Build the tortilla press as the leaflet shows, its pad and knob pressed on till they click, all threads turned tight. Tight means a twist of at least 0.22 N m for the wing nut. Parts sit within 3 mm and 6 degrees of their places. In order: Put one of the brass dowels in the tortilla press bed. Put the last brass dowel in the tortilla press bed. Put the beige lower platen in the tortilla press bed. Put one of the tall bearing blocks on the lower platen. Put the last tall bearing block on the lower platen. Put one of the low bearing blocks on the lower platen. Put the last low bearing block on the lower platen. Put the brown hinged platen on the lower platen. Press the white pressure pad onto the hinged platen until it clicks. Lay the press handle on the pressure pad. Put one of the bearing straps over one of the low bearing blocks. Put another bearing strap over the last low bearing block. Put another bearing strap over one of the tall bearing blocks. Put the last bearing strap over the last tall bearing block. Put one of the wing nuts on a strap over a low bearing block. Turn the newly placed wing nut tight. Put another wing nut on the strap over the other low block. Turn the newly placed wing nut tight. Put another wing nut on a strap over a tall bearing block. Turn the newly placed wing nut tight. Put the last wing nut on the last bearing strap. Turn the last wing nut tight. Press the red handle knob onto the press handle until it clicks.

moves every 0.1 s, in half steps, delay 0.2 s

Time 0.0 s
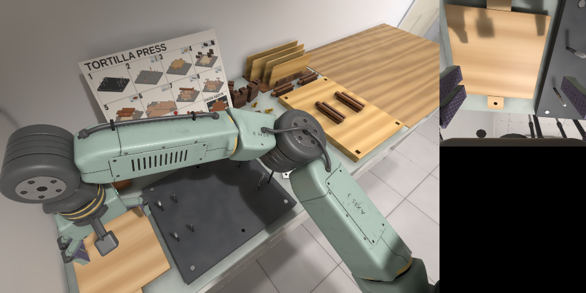C551 R451609287500600500578500563120e535569315

hold
R500488500500502500500
R500470500500504500500
R506448505500514500500
R513428513500526500500
R530414527500540500500e526452490
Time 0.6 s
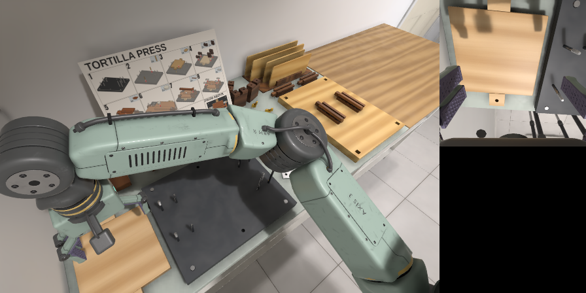C551 R451603288500600500581500558120e535566314

R545412539500554500500e542446495
R559422555500564500500e557452505
R573440566500572500500e570460515
R579464571498574499500e574486529
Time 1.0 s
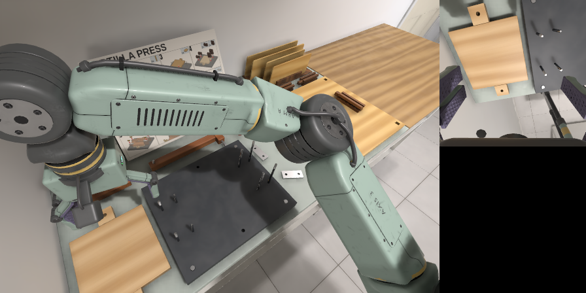C551 R461584296499600500597501523120e544556313

R585480579500578497500e580500534
R588494582500576497500e586498531
R587500577498572499500e591492522
R582500574500566500500
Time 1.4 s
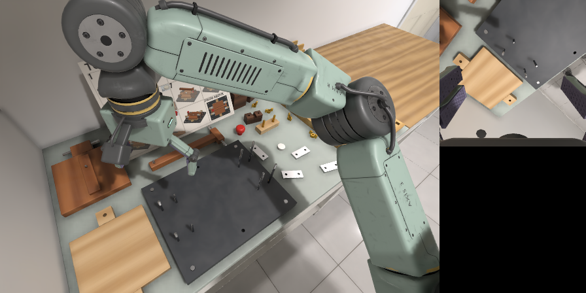C551 R479579313500600500594500466120e562553320

R577500570501556498500
R566504561500544497500
R555510550498532499500e552500503
R538516536500520500500
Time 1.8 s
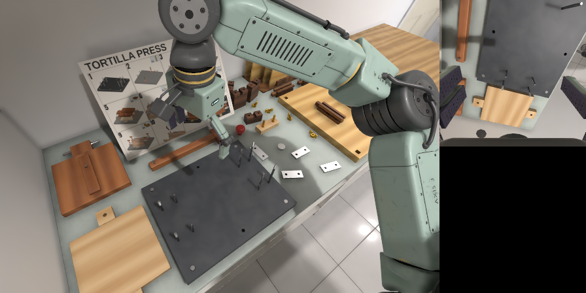C551 R496579328500600500571500430120e579553322

R524518522501512498500
R511514512501508498500
hold
hold
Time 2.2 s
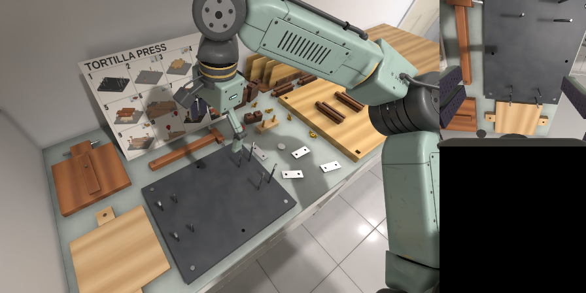C551 R501583334500600500562500422120e585553323

R502498501500498500496
R510490510
R521482525500498500484
R540482545
